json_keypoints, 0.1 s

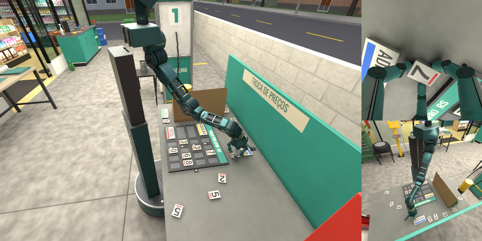R 363 -471 8, 0 0 -100, -94 34 0, 46, tips 0 -31 153, 27 16 152, -27 16 152. Base. Camera -264 -940 819, 37 71 -60, 88 -48 -2
{"arm": {"points": [362.7, -471.3, 128.5, 393.5, -482.6, 8.4, 331.6, -459.8, 8.5], "thumb": [0.0, -30.5, 152.8], "index": [27.3, 15.8, 152.5], "middle": [-27.5, 15.8, 152.2]}, "base": [0.0, 0.0, 0.000]}

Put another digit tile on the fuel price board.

{"arm": {"points": [362.7, -471.5, 129.3, 385.7, -479.8, 9.3, 339.4, -462.8, 9.4], "thumb": [0.0, -26.5, 150.8], "index": [20.3, 11.8, 150.5], "middle": [-20.4, 11.9, 150.2]}, "base": [-0.1, 0.0, 0.000]}
